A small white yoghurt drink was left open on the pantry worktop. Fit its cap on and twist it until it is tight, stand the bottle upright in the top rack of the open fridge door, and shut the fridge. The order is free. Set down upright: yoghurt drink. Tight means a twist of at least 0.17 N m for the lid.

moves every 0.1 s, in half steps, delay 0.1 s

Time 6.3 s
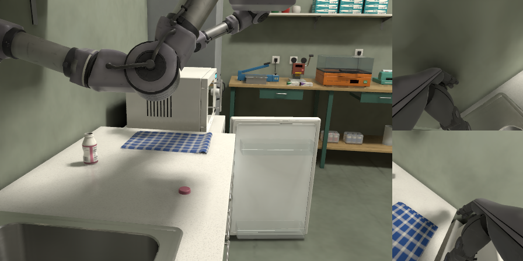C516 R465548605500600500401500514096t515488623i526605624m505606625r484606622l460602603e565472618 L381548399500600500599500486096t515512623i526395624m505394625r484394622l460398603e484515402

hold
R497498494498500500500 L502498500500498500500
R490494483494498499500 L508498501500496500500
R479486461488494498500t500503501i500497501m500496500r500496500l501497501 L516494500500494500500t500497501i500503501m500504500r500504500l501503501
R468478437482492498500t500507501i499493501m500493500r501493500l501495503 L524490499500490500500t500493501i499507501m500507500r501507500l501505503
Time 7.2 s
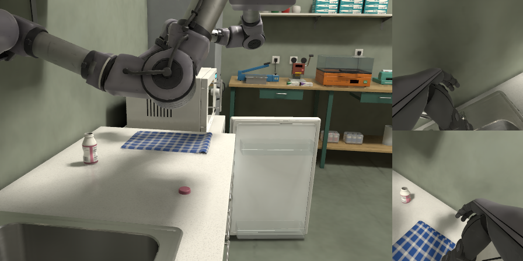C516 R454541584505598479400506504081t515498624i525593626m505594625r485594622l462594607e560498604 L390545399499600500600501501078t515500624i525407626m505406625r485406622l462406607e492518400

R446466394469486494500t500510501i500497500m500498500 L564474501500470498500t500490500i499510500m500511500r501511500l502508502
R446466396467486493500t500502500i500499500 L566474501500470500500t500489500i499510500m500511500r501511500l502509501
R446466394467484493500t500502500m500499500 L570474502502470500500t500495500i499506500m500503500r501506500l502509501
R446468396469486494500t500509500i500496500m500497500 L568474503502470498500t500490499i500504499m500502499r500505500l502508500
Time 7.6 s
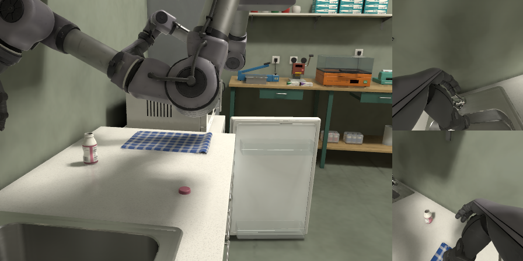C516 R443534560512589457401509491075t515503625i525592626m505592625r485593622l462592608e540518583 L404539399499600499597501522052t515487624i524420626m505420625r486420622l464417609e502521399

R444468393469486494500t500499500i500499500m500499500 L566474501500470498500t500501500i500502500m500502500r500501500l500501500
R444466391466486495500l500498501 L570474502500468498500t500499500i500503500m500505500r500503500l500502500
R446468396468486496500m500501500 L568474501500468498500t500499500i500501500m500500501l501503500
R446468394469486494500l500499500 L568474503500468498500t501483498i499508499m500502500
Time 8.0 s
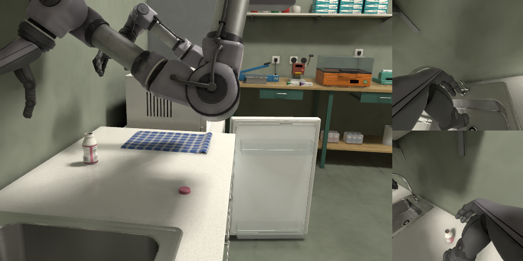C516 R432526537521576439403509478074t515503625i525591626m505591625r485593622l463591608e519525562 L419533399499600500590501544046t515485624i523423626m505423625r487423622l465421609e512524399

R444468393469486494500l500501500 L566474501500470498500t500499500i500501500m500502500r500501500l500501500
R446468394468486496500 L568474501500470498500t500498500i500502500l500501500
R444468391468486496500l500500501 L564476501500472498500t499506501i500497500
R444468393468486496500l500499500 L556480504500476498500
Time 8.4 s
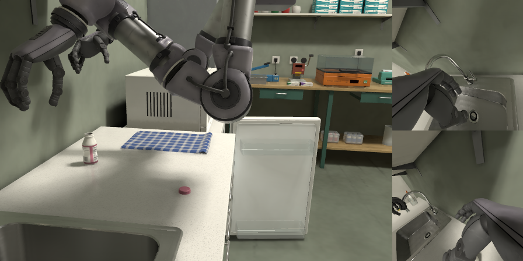C516 R420519514532559426407507465075t515502625i525592626m505592625r485593622l463592608e503521544 L433527400499600500577501563038t515479624i523426625m505425625r487424622l466424609e518526404

R449472400470488496500 L544484502500480498500
R456476411472490496500 L536486501500484498500
R465480431478492497500l499503499 L526490502500488498500t500501500l500499500
R476486454486496498500 L518494500500492498500
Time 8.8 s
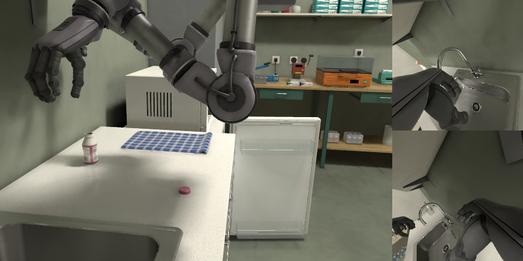C516 R411512493541541419411501455075t515502625i525592626m505592625r485593622l463587610e491514532 L442524400499600500568501573041t515481624i523425625m505425625r487424622l466424609e521528410

R487494478494500499500 L510496501
R495500491498500500500 L504498501500498498500
hold
hold
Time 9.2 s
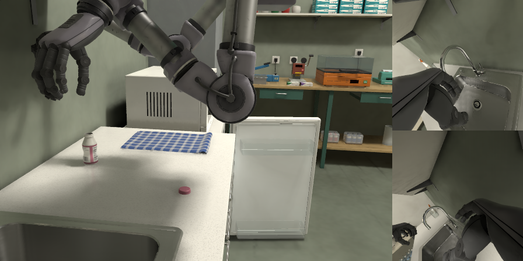C516 R408511488543537418412500453075t515502625i525592626m505592625r485593622l463590609e488511529 L444523400500600500566500575042t515482624i523425625m505425625r487424622l466424609e521528412

hold
B499497501
B495490502
B489479503
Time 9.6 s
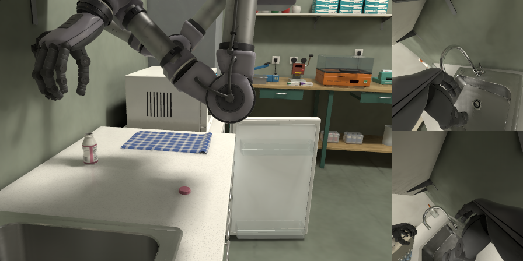C516 R408510488543537418411500453075t515502625i525592626m505592625r485593622l463590609e488511529 L445523401500600500566500576042t515482624i523425625m505425625r487424622l466424609e521528412

B484468505
L502502502 B480459507
B477452509
B474446509
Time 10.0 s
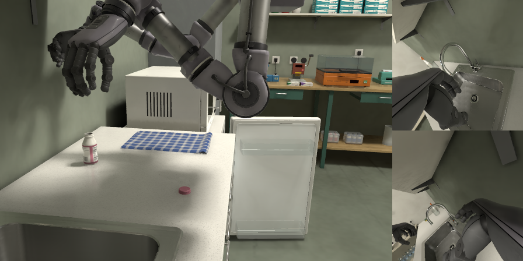C516 R417511500544538419412500452075t515502625i525592626m505592625r485593622l463590609e495511540 L455523412500600500564500577042t515482624i523425625m505425625r487424622l466424609e530528423

B472442510
B470439511
B470438511
B472442510
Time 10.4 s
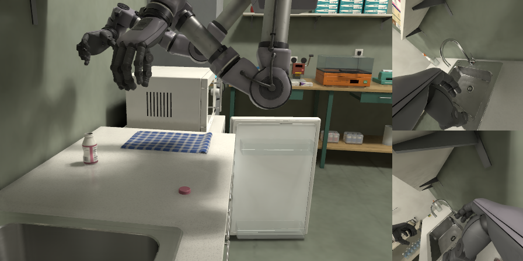C516 R432511519547538420414500449075t515502625i525592626m505592625r485593622l463590609e508511561 L473523433501600500562499579042t515482624i523425625m505425625r487424622l466424609e547528445

B474446509
B476450509
B479458508
B484467506
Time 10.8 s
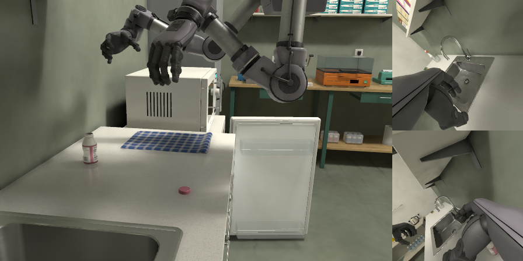C516 R445511537549538421415500447075t515502625i525592626m505592625r485593622l463590609e520511581 L488523452500600500560500580042t515482624i523425625m505425625r487424622l466424609e562528467

B489477504
B494488502
hold
hold
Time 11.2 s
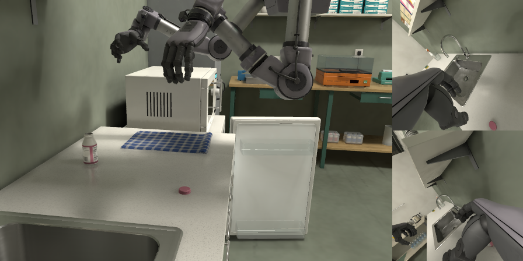C516 R450511544550538422416500446075t515502625i525592626m505592625r485593622l463590609e526511591 L494523459500600500559500581042t515482624i523425625m505425625r487424622l466424609e569528477

hold
hold
hold
R500502500 L500502500
R500508500e500508500 L500508500e500508500
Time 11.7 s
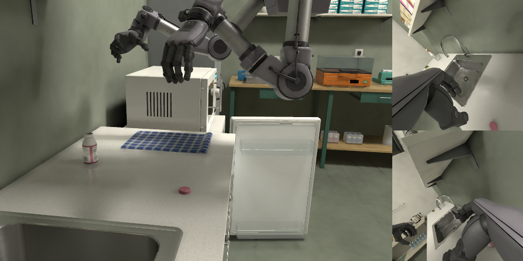C516 R450511543550538422416500446075t515502625i525592626m505592625r485593622l463590609e526511591 L493523459500600500559500581042t515482624i523425625m505425625r487424622l466424609e569528477

R500518500e500520500 L500518500e500518500
R500528500e500530500 L500528500e498530500
R500536500e500538500 L500536500e498538500
R500544500e500542500 L500544500e502542500
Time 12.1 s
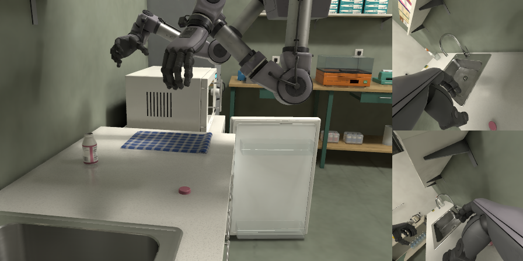C516 R450515543550538422416500446075t515502625i525592626m505592625r485593622l463590609e526515591 L493528459500600500559500581042t515482624i523425625m505425625r487424622l466424609e569532477

R500552500e502544500 L500552500e508544501
R500552500e502544500 L500552500e510542501
R500548500e502544500 L500548500e504544501
R500542500e500544500 L502542500e500544500
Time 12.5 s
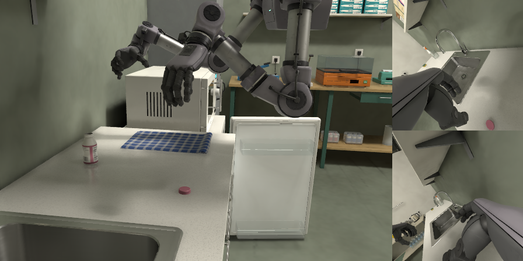C516 R450526543550538422416500446075t515502625i525592626m505592625r485593622l463590609e526524591 L493539459500600500559500581042t515482624i523425625m505425625r487424622l466424609e570541477

R500544500e500544500 L500544500e500544500
R500542500e500542500 L500542500e500542500
R500542500e500542500 L500542500e500542500
R500540500e500544500 L500540500e498544500
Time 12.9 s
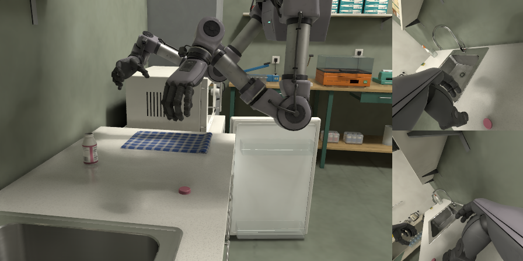C516 R450535543550538422416500446075t515502625i525592626m505592625r485593622l463590609e526533591 L493548459500600500559500581042t515482624i523425625m505425625r487424622l466424609e571550477

R500542500e500542500 L500542500e498542500
R500542500e500542500 L500540500e498542500
R500542500e500542500 L500542500e500542500
R500540500e500542500 L500540500e498542500
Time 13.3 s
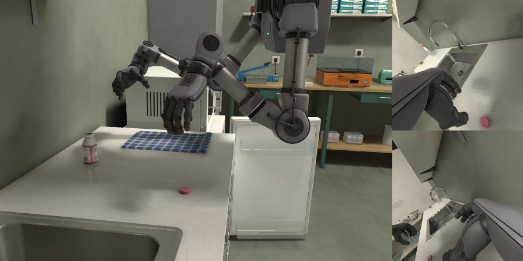C516 R450544543550538422416500446075t515502625i525592626m505592625r485593622l463590609e526542591 L493557459500600500559500581042t515482624i523425625m505425625r487424622l466424609e570559477

R500542500e500544500 L500544500e500542500
R500544500e500544500 L500544500e502542500
R500544500e500542500 L500544500e502542500
R500538500e500542500 L500538500e498542500
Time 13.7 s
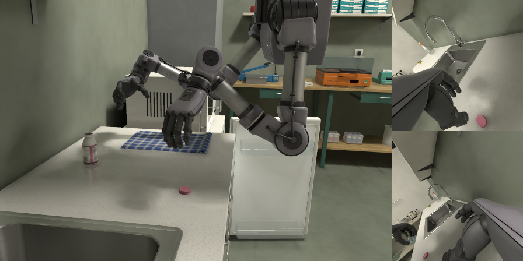C516 R450553543550538422416500446075t515502625i525592626m505592625r485593622l463590609e526551591 L493566459500600500559500581042t515482624i523425625m505425625r487424622l466424609e570568477

R500540500e500542500 L500540500e498542500
R500540500e500542500 L500540500e498542500
R500544500e500542500 L500544500e502542500
R500542500e500542500 L500542500e500542500
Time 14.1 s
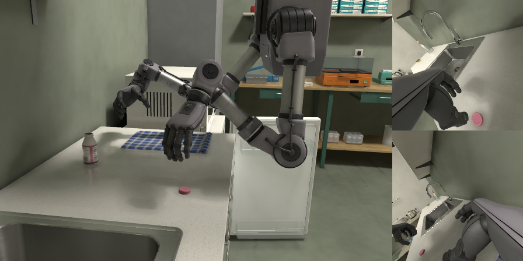C516 R450562543550538422416500446075t515502625i525592626m505592625r485593622l463590609e526560591 L493575459500600500559500581042t515482624i523425625m505425625r487424622l466424609e570577477

R500542500e500542500 L500542500e500542500
R500540500e500542500 L500540500e498542500
R500536500e500542500 L500536500e494542499
R500528500e498540500 L500528500e488540498
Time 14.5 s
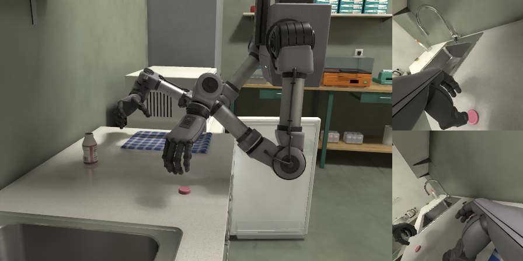C516 R450571543550538422416500446075t515502625i525592626m505592625r485593622l463590609e526569591 L493583459501600500559500581042t515482624i523425625m505425625r487424622l466424609e570586477

R500518500e498526500 L500518500e492528499
hold
hold
hold
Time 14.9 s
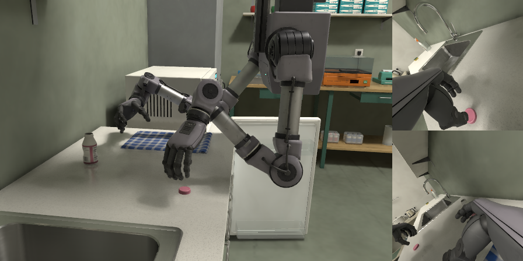C516 R450574543550538422416500446075t515502625i525592626m505592625r485593622l463590609e526575591 L493586459500600500559500581042t515482624i523425625m505425625r487424622l466424609e569592477

hold
L500502500
R498502500m500499500r500499500l500499500 Lt500501500i500499500m500499500r500499500
R488504496500502500500t500503500i500497500m500495500r500496500l501496501 L500504500
R477506493500506500500t500504500r500495500 L502506500
R454510486498514500500i500497500m500496500r500495500 L506510503
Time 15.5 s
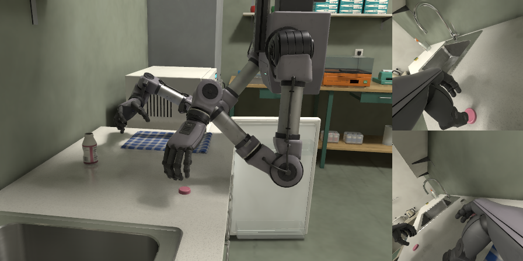C516 R449574543549537422415500447074t515502625i525591626m505590625r485591622l464586610e525574591 L493587459500600500559500581043t515482624i523424625m505424625r487424622l466424609e569592477

R432514481498520500500t500503500i500497500 L510512503
R415516474498522500500t500505500m500498500r500499500 L511516506
R407518471498524498500t500499500i500501500m500499500l499505499 L511520506
R407520471498526498500t500499500i500501500l499504499 L511520506
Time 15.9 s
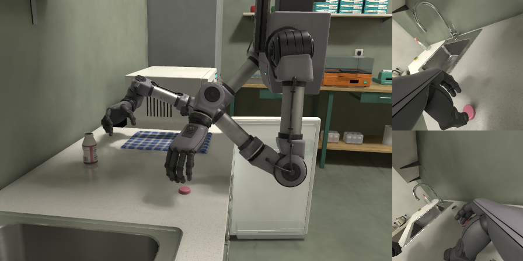C516 R436577539540536416410500457065t515507625i524587626m505586625r486586622l464583611e519569590 L495589459500600500559500581044t515482624i523424625m505424625r487423622l466424609e573592479

R413520470498526500500t500499500i500499500m500501500l499504499 L510520503
R432520464500522500500t500501500l499503499 L506520503
R453520457500518500500 L504520503
R479522451 L502518500
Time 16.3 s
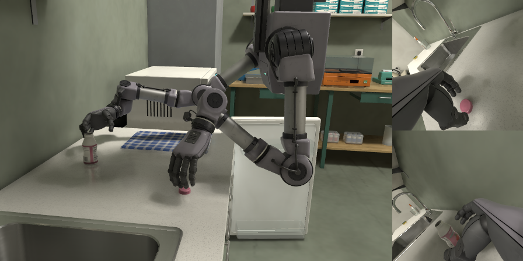C516 R418581532526534410404500472065t515507625i524587626m505586625r486587622l464587610e509557589 L497593460501600500559500581044t515482624i523424625m505424625r487423622l466424609e578592481

R499522449 L502518500
R506518456 L500516500
R509514461 L500516500
R506510473 L500510500
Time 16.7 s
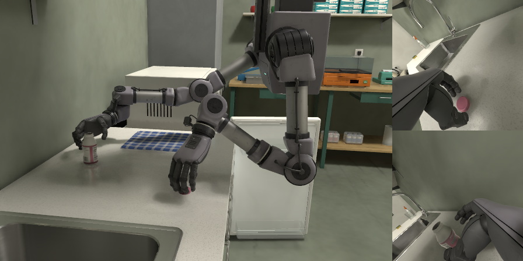C516 R416585522523534409403500476065t515507625i524586626m505586625r486587622l464587610e507552584 L497597461501600500559500581044t515482624i523424625m505424625r487423622l466424609e581592482

R505508480 L500506500
R501504490 L500504500
hold
R500500500
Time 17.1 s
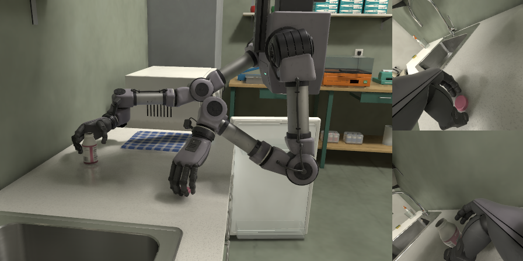C516 R417586518522534409403500476065t515507625i524586626m505586625r486587622l464587610e507552582 L497599461500600500559500581044t515482624i523424625m505424625r487423622l466424609e582592482

hold
Rm500499500r500499500l500501500 Lt500498500m500501500r500501500l500501500
R501502496t500503500i500497500m500495500r500496500l500498500 Lt500495500i500504500m500505500r500505500l501504500
R501504492t500504500i500496500r500495500l501497500 L500502500t500492500i499507500m500508500r501508500l502508500
R502504488 Lt500490500i499510500m500510500r501510500l502510500
